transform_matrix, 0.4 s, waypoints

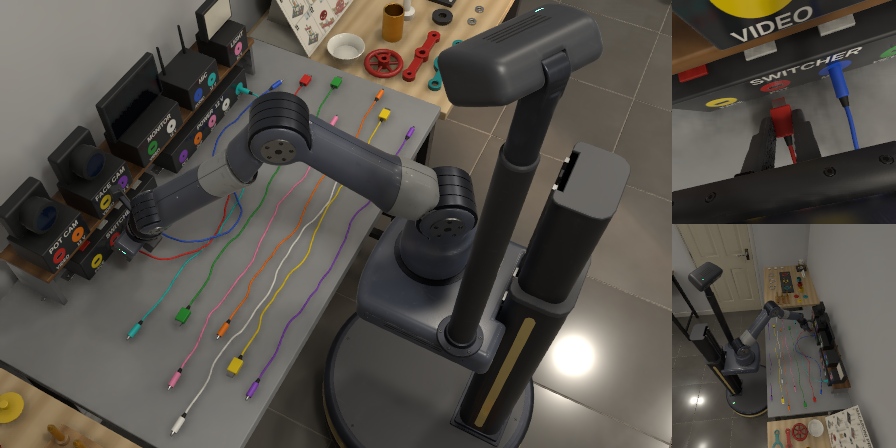R 647 269 40, 49 0 -87, 0 -100 0, 20. Base. Camera -123 783 1320, 26 -50 -83, -88 -47 0
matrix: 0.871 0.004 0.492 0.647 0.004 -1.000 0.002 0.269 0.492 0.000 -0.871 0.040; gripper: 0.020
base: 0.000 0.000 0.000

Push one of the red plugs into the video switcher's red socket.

matrix: 0.870 0.006 0.493 0.654 0.005 -1.000 0.003 0.268 0.493 0.000 -0.870 0.039; gripper: 0.000
